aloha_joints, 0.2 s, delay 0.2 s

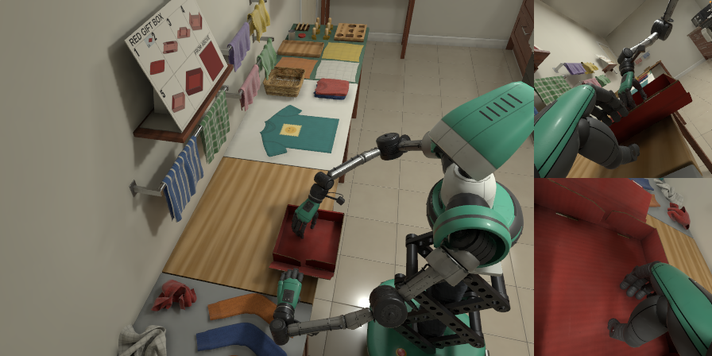R joints 62 31 -70 85 68 -52 -12, 540 -20 17, 1 0 -100, 52 85 1, 47, tips 16 22 123, 21 87 125, 5 82 125, -12 85 122, -27 87 109. L joints 49 31 -13 36 111 -106 -102, 520 269 68, 0 -71 -71, -1 71 -71, 43, tips 15 -17 125, 21 -76 125, 4 -76 125, -12 -76 122, -27 -78 109. Torso joints 256. Base. Camera 359 1027 1303, 23 -70 -68, -96 -26 -6
[0.863, 0.544, -0.225, 0.634, 1.931, -1.846, -1.774, 0.45, 0.015, -0.017, 0.125, 0.021, -0.076, 0.125, 0.004, -0.076, 0.125, -0.012, -0.076, 0.122, -0.027, -0.078, 0.109, 1.082, 0.545, -1.217, 1.489, 1.190, -0.901, -0.208, 0.49, 0.016, 0.022, 0.123, 0.021, 0.087, 0.125, 0.005, 0.082, 0.125, -0.012, 0.085, 0.122, -0.027, 0.087, 0.109, 0.256, 0.000, 0.000, 0.000]

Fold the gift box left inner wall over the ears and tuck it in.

[0.887, 0.526, -0.239, 0.574, 1.911, -1.846, -1.814, 0.45, 0.015, -0.018, 0.125, 0.021, -0.076, 0.126, 0.004, -0.075, 0.125, -0.012, -0.076, 0.122, -0.027, -0.078, 0.109, 1.068, 0.540, -1.231, 1.462, 1.188, -0.898, -0.226, 0.60, 0.015, 0.010, 0.125, 0.021, 0.083, 0.125, 0.004, 0.083, 0.125, -0.012, 0.085, 0.122, -0.027, 0.087, 0.109, 0.255, 0.000, 0.000, 0.000]
